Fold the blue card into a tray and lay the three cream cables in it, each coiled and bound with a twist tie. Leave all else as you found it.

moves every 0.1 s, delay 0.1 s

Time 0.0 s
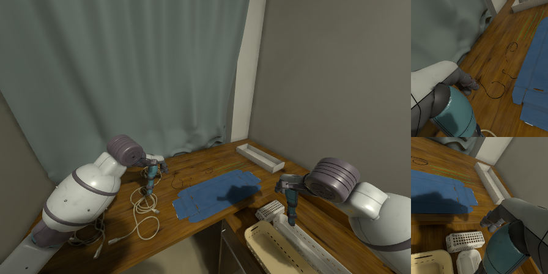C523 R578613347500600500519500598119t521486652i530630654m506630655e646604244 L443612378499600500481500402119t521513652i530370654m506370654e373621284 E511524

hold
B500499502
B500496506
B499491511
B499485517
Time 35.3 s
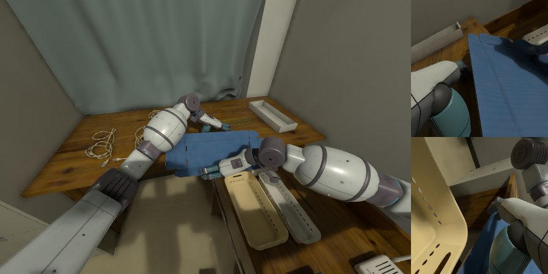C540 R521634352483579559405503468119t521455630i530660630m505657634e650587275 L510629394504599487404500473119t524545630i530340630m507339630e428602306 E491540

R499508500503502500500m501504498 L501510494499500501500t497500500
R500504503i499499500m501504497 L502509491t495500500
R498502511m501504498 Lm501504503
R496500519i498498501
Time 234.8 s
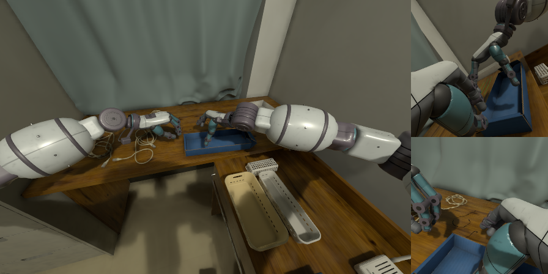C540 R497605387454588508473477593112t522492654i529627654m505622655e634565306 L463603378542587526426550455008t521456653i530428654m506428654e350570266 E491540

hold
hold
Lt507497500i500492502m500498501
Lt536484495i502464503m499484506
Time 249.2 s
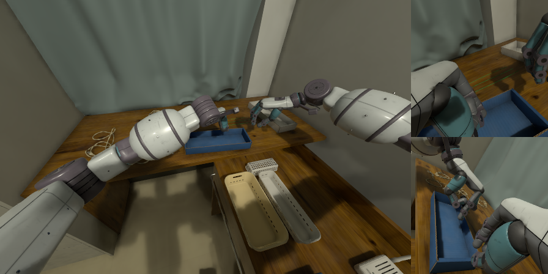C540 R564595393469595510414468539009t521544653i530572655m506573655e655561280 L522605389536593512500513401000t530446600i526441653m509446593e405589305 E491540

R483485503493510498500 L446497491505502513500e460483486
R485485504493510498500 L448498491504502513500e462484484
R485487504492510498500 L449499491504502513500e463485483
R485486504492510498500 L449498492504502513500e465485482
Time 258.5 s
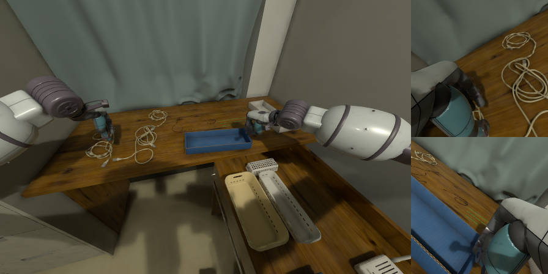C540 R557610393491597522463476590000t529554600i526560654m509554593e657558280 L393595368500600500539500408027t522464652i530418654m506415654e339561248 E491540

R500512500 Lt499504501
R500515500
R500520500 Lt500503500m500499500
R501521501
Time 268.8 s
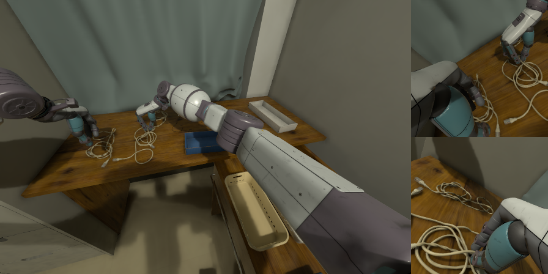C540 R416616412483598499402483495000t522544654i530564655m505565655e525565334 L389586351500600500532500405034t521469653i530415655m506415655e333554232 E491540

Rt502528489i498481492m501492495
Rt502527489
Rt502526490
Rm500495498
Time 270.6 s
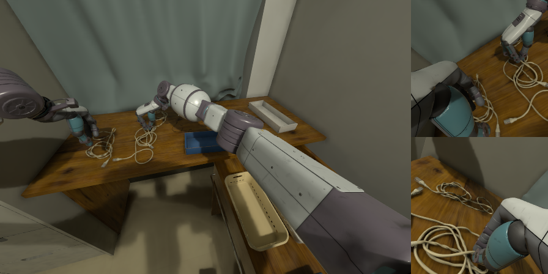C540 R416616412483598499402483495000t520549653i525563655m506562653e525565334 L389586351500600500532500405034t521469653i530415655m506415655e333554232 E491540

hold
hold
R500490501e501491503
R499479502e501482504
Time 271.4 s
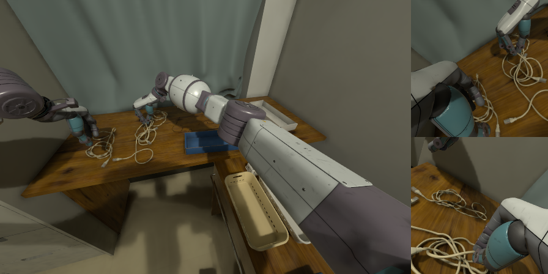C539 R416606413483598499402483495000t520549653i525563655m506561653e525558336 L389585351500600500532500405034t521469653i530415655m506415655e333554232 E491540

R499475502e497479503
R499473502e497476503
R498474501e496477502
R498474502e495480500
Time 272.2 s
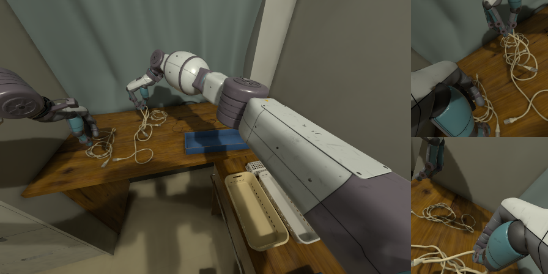C540 R415584414483598499402483495000t520549653i525563655m506561653e523542336 L389586351500600500532500405034t521469653i530415655m506415655e333554232 E491540

R500499501
R500500501
hold
hold
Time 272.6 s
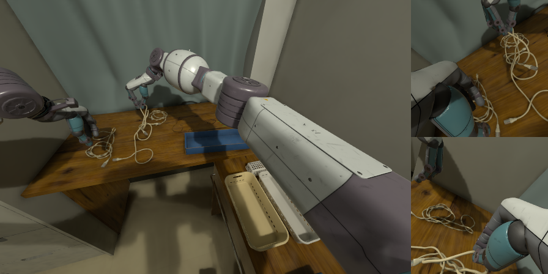C540 R415583414483598499402483495000t520549653i525563655m506561653e522541336 L389585351500600500532500405034t521469653i530415655m506415655e333554232 E491540

hold
hold
hold
hold
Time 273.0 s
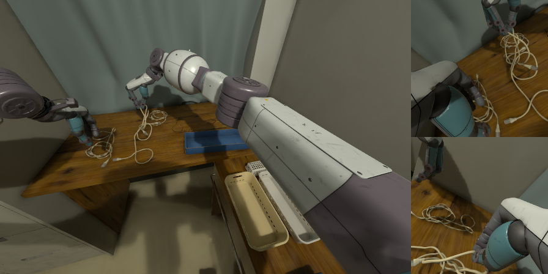C540 R415583414483598499402483495000t520549653i525563655m506561653e522541336 L389585351500600500532500405034t521469653i530415655m506415655e333554232 E491540

hold
hold
hold
hold
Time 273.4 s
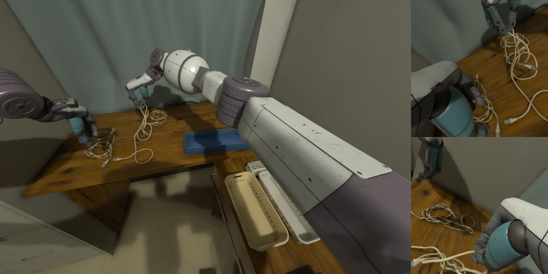C540 R415583414483598499402483495000t520549653i525563655m506561653e522541336 L389585351500600500532500405034t521469653i530415655m506415655e333554232 E491540

R500488498
R501476496
R502469495
R502471494
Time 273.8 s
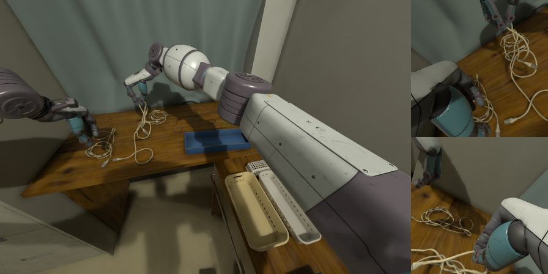C540 R415577413483598499402483495000t520549653i525563655m506561653e524539336 L389585351500600500532500405034t521469653i530415655m506415655e333554232 E491540

R501471494
R500471495e503482500
R501471495
R501470495
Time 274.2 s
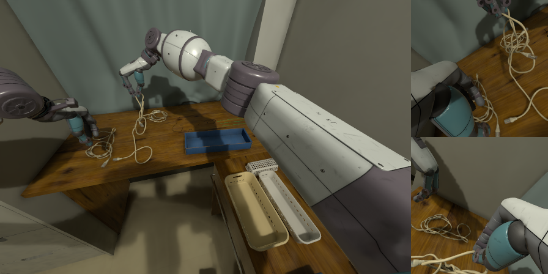C540 R415566411483598499402483495000t520549653i525563655m506561653e526533337 L389585351500600500532500405034t521469653i530415655m506415655e333554232 E491540

R502471495
R501471495
R501471495
R501472495
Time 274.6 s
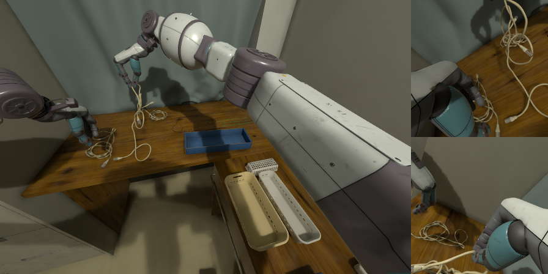C540 R416552409482598499402482495000t520549653i525563655m506561653e527527337 L389585351500600500532500405034t521469653i530415655m506415655e333554232 E491540

R501471495e498481497 Le500501500
R501473495
R501482497
hold
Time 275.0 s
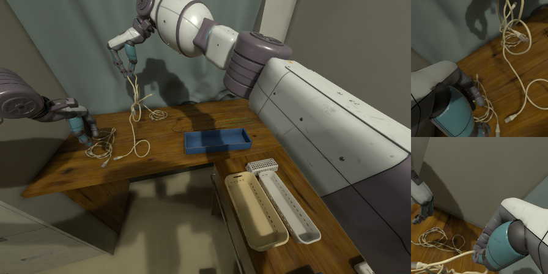C539 R416541407482598499402482495000t520549653i525563655m506561653e527520336 L389585351500600500531500405034t521469653i530415655m506415655e333554232 E491540

hold
hold
hold
R500499499
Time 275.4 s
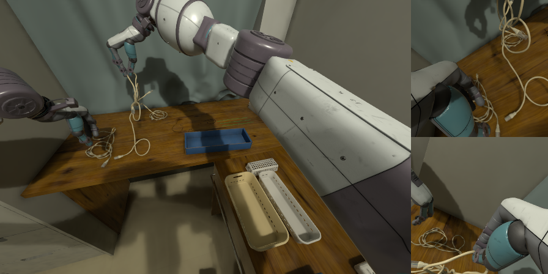C540 R417541407483598499402483495000t520549653i525563655m506561653e527519335 L389585351500600500532500405034t521469653i530415655m506415655e333554232 E491540

hold
R500499499
hold
hold
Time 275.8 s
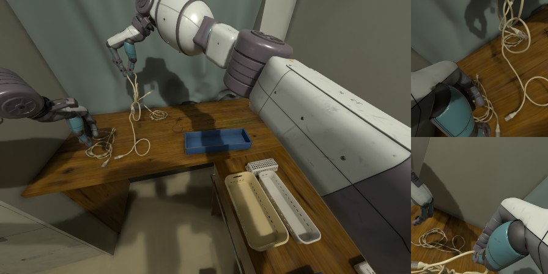C540 R416540407483598499402483495000t520549653i525563655m506561653e527519335 L389585351500600500532500405034t521469653i530415655m506415655e333554232 E491540

E502499
E518489
E545472
E573454
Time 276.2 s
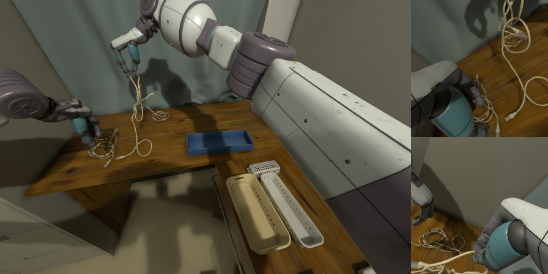C538 R422541409483598500402483498000t520549653i525563655m506561653e530519334 L393586355500600500528500404034t521469653i530415655m506415655e333555237 E493539

E585447
E573454
hold
hold
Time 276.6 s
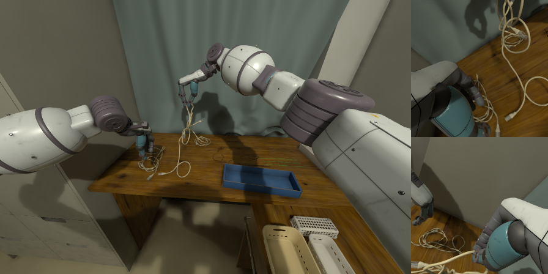C527 R482545423483598505406483529000t520549653i525563655m506561653e561524318 L437590380500600500497500400034t521469653i530415655m506415655e344559287 E512527

hold
hold
hold
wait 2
R500483499501501502500
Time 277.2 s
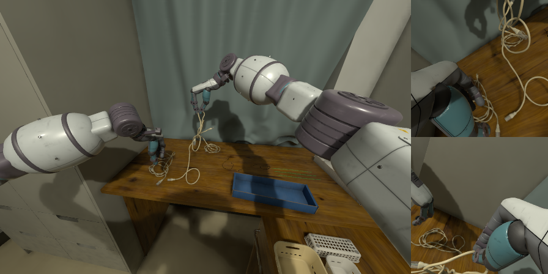C525 R491546423484598506407483533000t520549653i525563655m506561653e565524315 L444591383500600500493500400034t521469653i530415655m506415655e347560294 E514526

R501467498502502505500
R501458497503502506500
R501461497503502506500e508485495
R501461498503503506500
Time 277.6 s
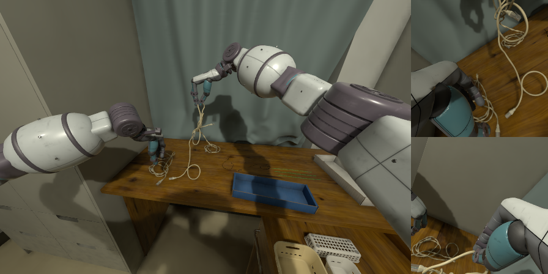C525 R491533423478597509409476534000t520549653i525563655m506561653e567521314 L444591383500600500493500400034t521469653i530415655m506415655e347560294 E514526

R501461498502503506500
R501461498502503507500
R500461498503502507500
R501460497503502506500e504486495
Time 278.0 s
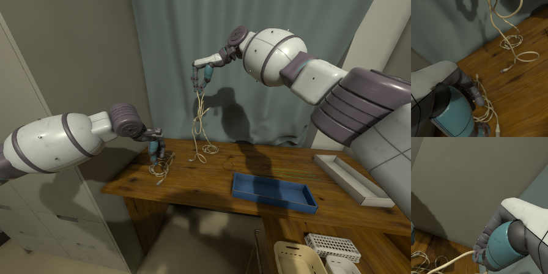C525 R491519422471595513413468537000t520549653i525563655m506561653e570516312 L444591383500600500493500400034t521469653i530415655m506415655e347560294 E514526

R501461497503503506500e504485496
R501461498503503506500e503486495
R500461498503503507500e502487496
R500461498503503506500e501486495
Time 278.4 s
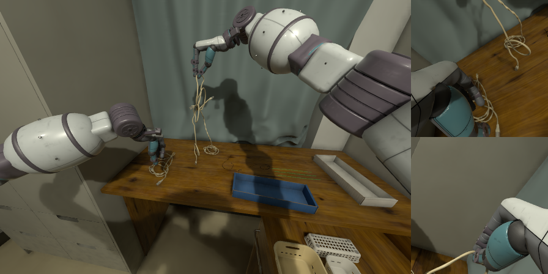C525 R491500421462591519418457539000t520549653i525563655m506561653e571510310 L444591383500600500493500400034t521469653i530415655m506415655e347560294 E514526

R501462498503503506500e500487496
R500460497503502506500e498486495
R501461497502502507500e497486495
R501461498503503507500
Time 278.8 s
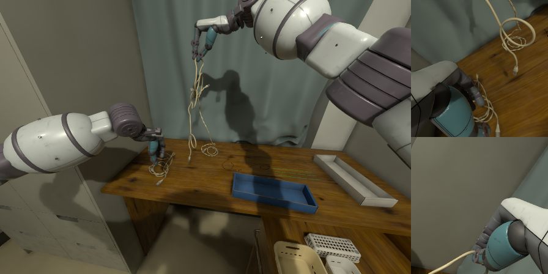C525 R491483420455586524424449540000t520549653i525563655m506561653e571504308 L444591383500600500493500400034t521469653i530415655m506415655e347560294 E514526

R501465498503503506500 L500500500
R500476499
hold
hold
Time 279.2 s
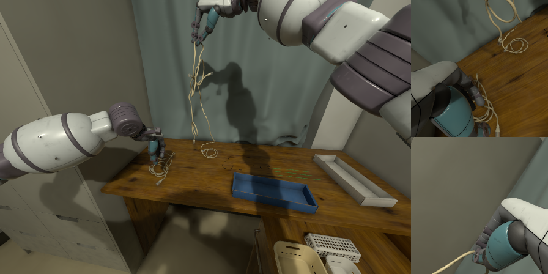C525 R491470420450582528428443540000t520549653i525563655m506561653e569499306 L444590383500600500493500400034t521469653i530415655m506415655e347560294 E514526

hold
hold
hold
hold
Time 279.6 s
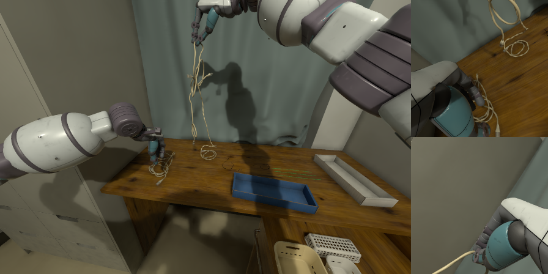C525 R491471420450582528428443540000t520549653i525563655m506561653e569499306 L444591383500600500493500400034t521469653i530415655m506415655e347560294 E514526

R500500500
hold
hold
hold
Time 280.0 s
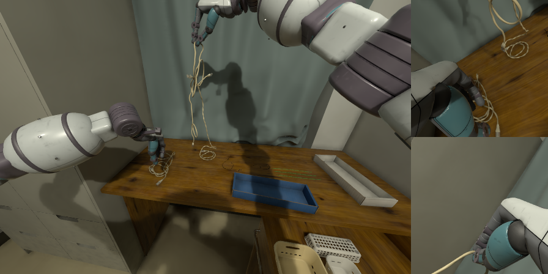C525 R491471420450582528428443540000t520549653i525563655m506561653e569499306 L444591383500600500493500400034t521469653i530415655m506415655e347560294 E514526

hold
hold
hold
hold
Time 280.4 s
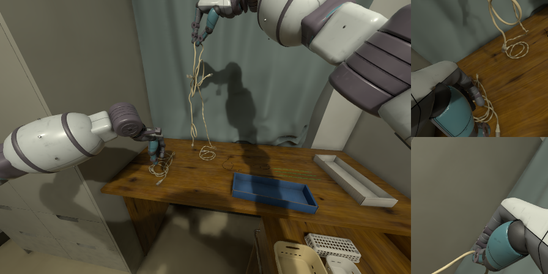C525 R491471420450582528428443540000t520549653i525563655m506561653e569499306 L444591383500600500493500400034t521469653i530415655m506415655e347560294 E514526

hold
hold
hold
hold
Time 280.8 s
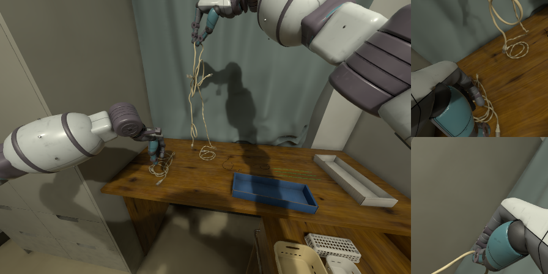C525 R491471420450582528428443540000t520549653i525563655m506561653e569499306 L444591383500600500493500400034t521469653i530415655m506415655e347560294 E514526

hold
hold
hold
hold
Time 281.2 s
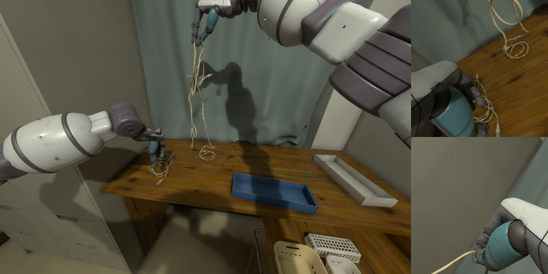C525 R491471420450582528428443540000t520549653i525563655m506561653e569499306 L444591383500600500493500400034t521469653i530415655m506415655e347560294 E514526

hold
hold
hold
hold
R503502491 L498491509502500491500t500503500i500497500m500497500
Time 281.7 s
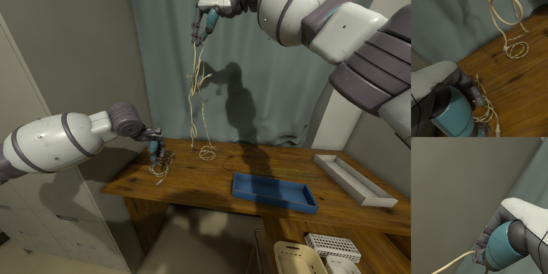C525 R491471420450582528428443540000t520549653i525563655m506561653e569499306 L444591383500600500493500400034t521469653i530415655m506415655e347560294 E514526

R506504483 L496482518504499482500t500505500i500495500m500495500
R509504478 L494476522505498478500i500495500
R508503477 L495477522506499478500
R508504478e532505491 L495477522506499477500
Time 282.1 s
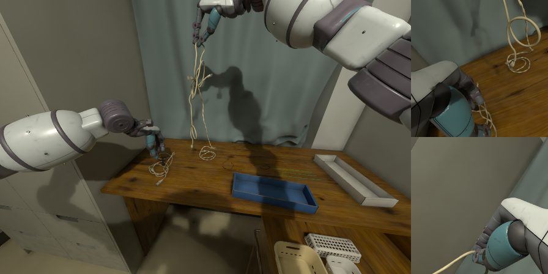C525 R493472415451582528428443540000t520549653i525563655m506561653e579501305 L444585389519598504494505400042t521473653i530411655m506411655e343558289 E514526

R507506480e530504490 L495479523505498477500
R506505481 L497480523505498478500
R506504482 L499482522506499479500
R506504484 L503484520506499480500
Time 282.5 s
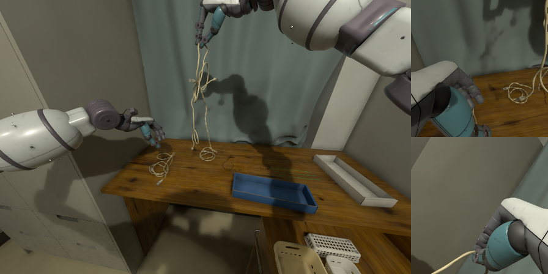C525 R496474406451582529429443540000t520549653i525563655m506561653e592504301 L444576399548587512499514401044t521474653i530410655m506410655e340557283 E514526

R505503486 L506487519505498481500e501502501
R504502488 L510489519504498483500e504504506
R504501490 L513491519504499485500
R503501493 L517493517503499486500
